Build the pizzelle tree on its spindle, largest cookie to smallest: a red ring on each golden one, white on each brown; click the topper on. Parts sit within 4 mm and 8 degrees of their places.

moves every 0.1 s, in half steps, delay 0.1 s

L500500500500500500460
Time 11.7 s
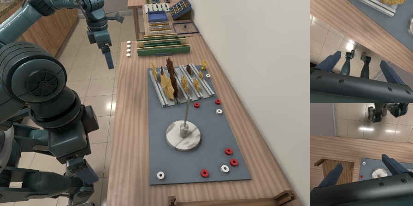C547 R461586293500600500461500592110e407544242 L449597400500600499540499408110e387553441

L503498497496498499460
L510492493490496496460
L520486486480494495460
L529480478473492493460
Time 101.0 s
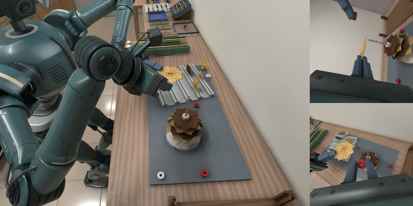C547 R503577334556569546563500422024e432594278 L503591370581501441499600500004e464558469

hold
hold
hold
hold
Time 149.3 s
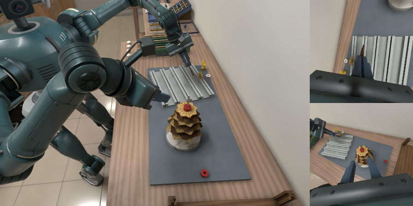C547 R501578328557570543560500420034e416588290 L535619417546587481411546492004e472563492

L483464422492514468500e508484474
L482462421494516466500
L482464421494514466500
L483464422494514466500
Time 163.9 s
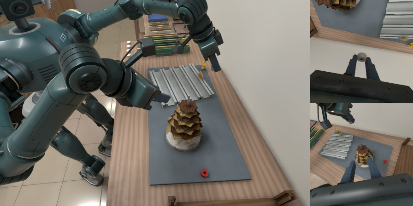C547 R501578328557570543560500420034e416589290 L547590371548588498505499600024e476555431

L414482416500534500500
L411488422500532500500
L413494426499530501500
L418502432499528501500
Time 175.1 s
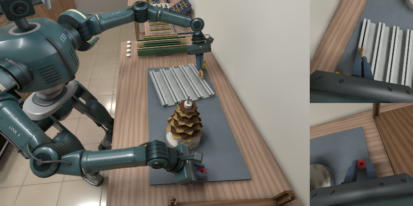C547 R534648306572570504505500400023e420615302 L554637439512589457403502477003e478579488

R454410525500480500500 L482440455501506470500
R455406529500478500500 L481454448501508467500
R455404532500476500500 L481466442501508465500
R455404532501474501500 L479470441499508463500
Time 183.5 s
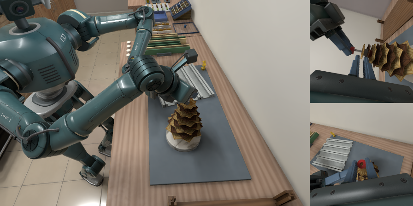C547 R525594346558569544560500420023e429591306 L516604355578500438500600500011e486579458

hold
hold
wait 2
R500492500
R500484500
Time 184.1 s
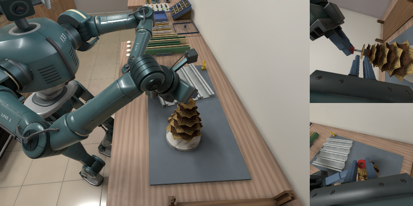C547 R525594346557569544560500420023e430591306 L516604355578500438500600500011e486579458

hold
hold
hold
hold
R499502499
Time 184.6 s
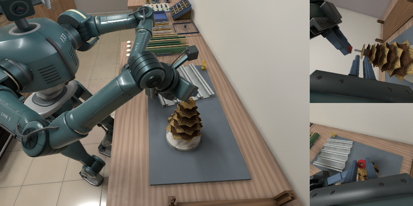C547 R525592346557569544560500420023e430590307 L516604355578500438500600500011e486579458

R497506497
R497508497
R497510497
R499510499
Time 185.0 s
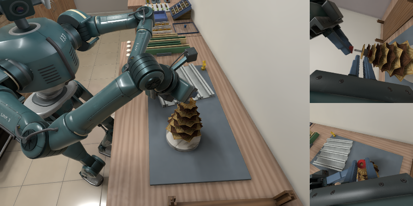C547 R525593345557569544560500420023e429591306 L516604355578500438500600500011e486579458

R499510499
R500510500
R500510500
hold
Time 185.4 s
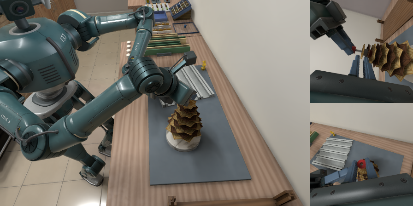C547 R524595345557569544560500420023e429592305 L516604355578500438500600500011e486579458

hold
hold
R500510500
R500520500
R500524500
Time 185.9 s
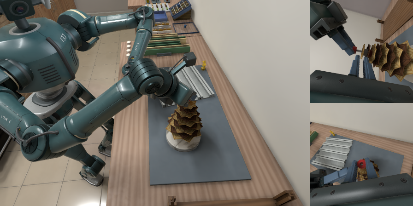C547 R524596345557569544560500420023e429593305 L516604355578500438500600500011e486579458

R500520500
hold
R500504500
hold
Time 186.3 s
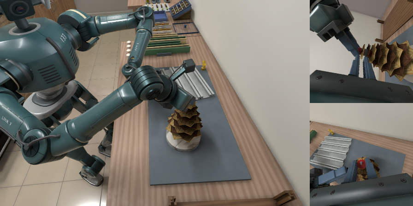C547 R524600345557569544560500420023e428595305 L516604355578500438500600500011e486579458

hold
R500500500500500500511 L503504520499498504519
R497498500 L506508542499496510500
R487492493 L511514572499492518500
R476482485 L515518593497490523500e484494585
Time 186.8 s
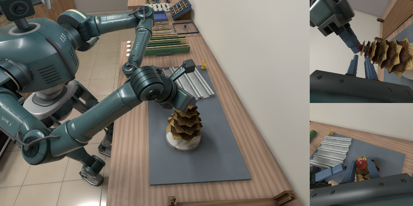C547 R524600345557569544560500420034e428595304 L517605359579503439496600499024e485580462

R466464486500502500500 L516520607498488525500e474494598
R463448503500504500500 L517522614496488527500e465496605
R484448540499504501500 L517524614496488530500e456500605
R510452576500504500500 L519520613498486528500e450498600
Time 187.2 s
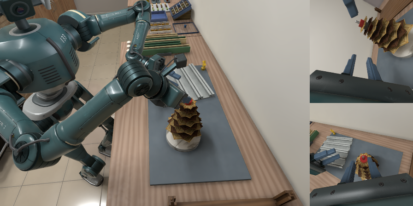C547 R518594344558569543559500419034e425594300 L520609380582516445478598497030e480579482

R523460597500506500500 L517524614498486528500e442502597
R523460597499508499500 L516522613498488528500
R520460592500506500500 L516522613496488530500
R518462585500506500500 L517522614496486530500
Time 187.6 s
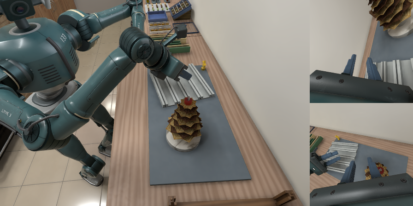C547 R521584361560570540556500417034e432586310 L523614404582532453459591491030e468579503

R514472566 L517522614496486530500
R508480547 L516522613496486530500
R503488523500502500500 L519522613498486531500
R502496507 L519522613498486531500
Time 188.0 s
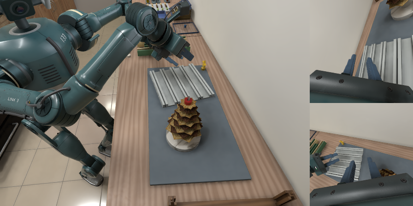C547 R524578376561570538554500416034e437579321 L526619428577549459442580484030e452584518

L519520613496486533500
L516520613498484534500
L517520611498484534500
L516522610496484535500
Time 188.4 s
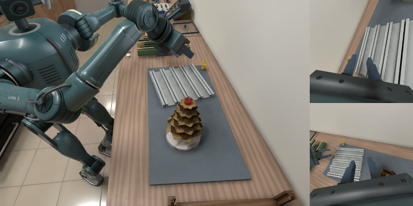C547 R524578376561570538553500415034e437578322 L530623452568565466427563475030e440588525

L516522607496484535500
L516520604498484537500
L516518602498484537500
L516516602496484535500
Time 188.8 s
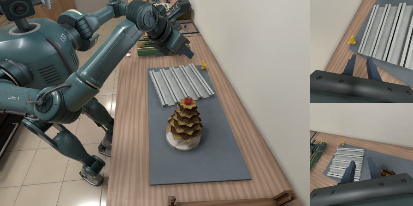C547 R524578376561570538553500415034e437578322 L533627475553580471416542465030e438589526

L514518603496484535500
L514518603496484535500
L514518600496484535500
Re499500501 L515516596498484531500e556472468
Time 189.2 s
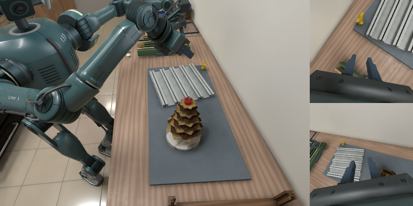C547 R524578376561570538553500415034e437578322 L536631496533590472413518454030e444587523

L512512576499488524500
L508504555500492517500
L502506530
L503502511500498503500
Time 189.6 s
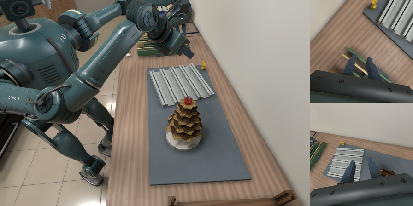C547 R524578376561570538553500415034e437578322 L538633512518594472415501447030e454582517

hold
hold
B500500499
B498503492
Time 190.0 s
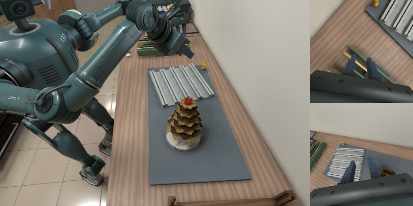C547 R524578376561570538553500415034e437578322 L538633513517595472416499446030e455581516

B494507478
B490513461
B487517446
B484521436
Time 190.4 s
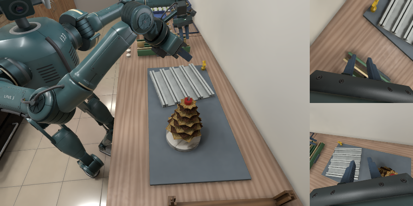C547 R522578371563570534548500412034e431578322 L543633507515595472413499451030e460582514

B483523430
B483524428
R501500501 B483522430
B484520435
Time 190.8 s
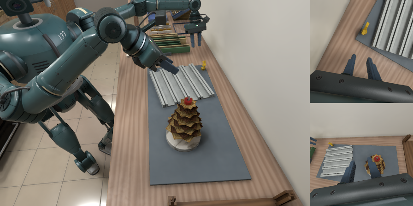C547 R509577354568570521530500405034e411578324 L558633483509595469405500469030e478581507

B487517445
B490513459
B494508475
hold
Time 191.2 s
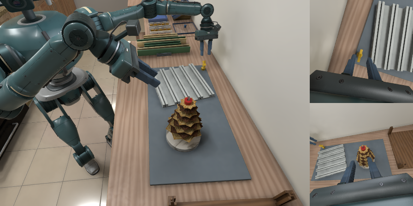C547 R496578341571570509513500401034e393578329 L566633460504595468401499486030e492581497

hold
hold
hold
hold
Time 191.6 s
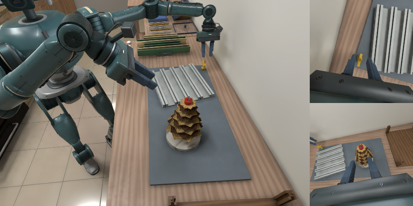C547 R496578341571570509512500401034e394578329 L566633459504595468401499487030e492581496

L500500500501500499500
L499502501503500500500
hold
hold
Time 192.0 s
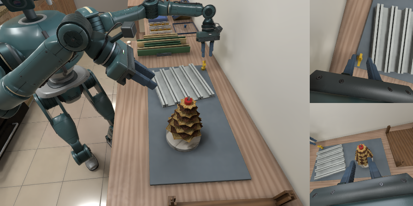C547 R496578341571570509512500401034e394578329 L566634459504595469401500487030e492582497

hold
L497518509
L495536517
L495554517
L496560510
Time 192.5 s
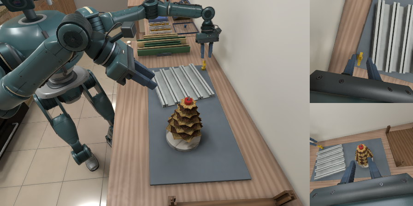C547 R496578341571570509512500401034e394578329 L565637461504595469401500487030e491583498

L497558506
L499546501
L500526500
hold
